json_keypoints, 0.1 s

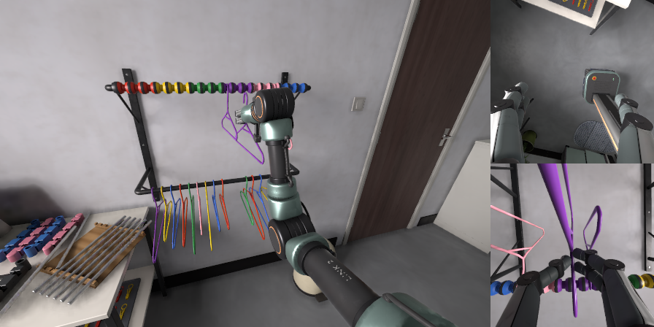R 679 -367 543, 93 -25 -27, 26 97 1, 1, tips 0 -10 145, 12 8 147, -12 9 147. L 349 400 353, 0 0 -100, 0 -100 0, 126, tips 0 75 145, 12 -74 147, -12 -74 147. Base. Head -30 23. Camera 133 -46 642, 80 -46 -39, -50 -87 0
{"right": {"points": [567.1, -337.4, 575.4, 676.0, -377.5, 543.1, 681.5, -357.1, 543.2], "thumb": [0.0, -9.7, 145.5], "index": [11.5, 8.5, 146.9], "middle": [-11.5, 8.7, 146.6]}, "left": {"points": [349.8, 400.2, 472.8, 349.5, 326.7, 353.1, 349.4, 472.8, 352.6], "thumb": [0.0, 75.2, 145.4], "index": [11.5, -74.1, 146.5], "middle": [-11.5, -74.1, 146.5]}, "base": [0.0, 0.0, 0.000], "head": [-0.525, 0.402]}

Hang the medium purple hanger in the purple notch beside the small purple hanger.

{"right": {"points": [596.4, -342.2, 609.7, 707.0, -382.1, 584.0, 712.2, -362.8, 584.1], "thumb": [0.0, -3.4, 142.7], "index": [11.5, 3.4, 144.9], "middle": [-11.5, 4.5, 144.8]}, "left": {"points": [349.7, 400.6, 472.8, 349.5, 327.1, 353.0, 349.3, 473.2, 352.5]}, "base": [0.1, -0.1, 0.000]}
